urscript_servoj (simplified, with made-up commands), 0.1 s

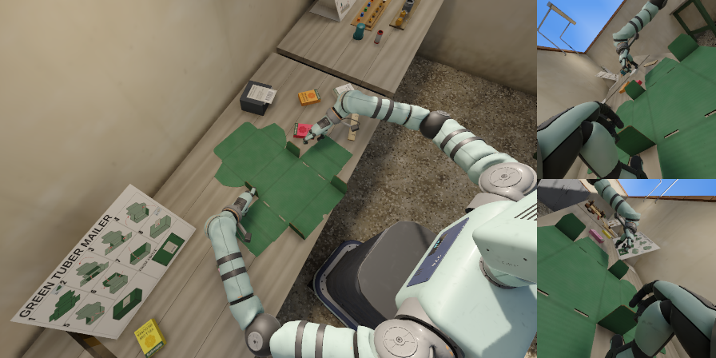R joints 54 48 -37 77 119 -66 -34, 588 -160 88, 11 26 -96, 34 90 28, 30, tips 13 10 91, 13 68 91, 5 37 62. L joints 55 49 -39 74 125 -67 -39, 592 176 87, 10 -26 -96, -32 90 -28, 30, tips 13 -10 91, 13 -69 91, 5 -37 62. Torso joints 242. Base. Camera 325 312 937, 30 -26 -92, -73 -68 -4
right: servoj([0.9351, 0.8328, -0.6507, 1.3470, 2.0835, -1.1496, -0.5872])
right: rq_move(161)
right: set_thumb([0.013, 0.010, 0.091])
right: set_index([0.013, 0.068, 0.091])
right: set_middle([0.005, 0.037, 0.062])
left: servoj([0.9602, 0.8614, -0.6883, 1.2882, 2.1836, -1.1640, -0.6762])
left: rq_move(160)
left: set_thumb([0.013, -0.010, 0.091])
left: set_index([0.013, -0.069, 0.091])
left: set_middle([0.005, -0.037, 0.062])
set_torso([0.242])
set_base([0.000, 0.000, 0.0000])

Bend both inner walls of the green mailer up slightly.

right: servoj([0.8666, 0.9210, -0.6330, 1.3800, 2.1455, -1.2267, -0.6270])
right: set_middle([0.005, 0.036, 0.063])
left: servoj([0.8942, 0.9423, -0.6681, 1.3089, 2.2387, -1.2472, -0.7182])
left: rq_move(161)
left: set_thumb([0.014, -0.010, 0.091])
left: set_index([0.012, -0.068, 0.091])
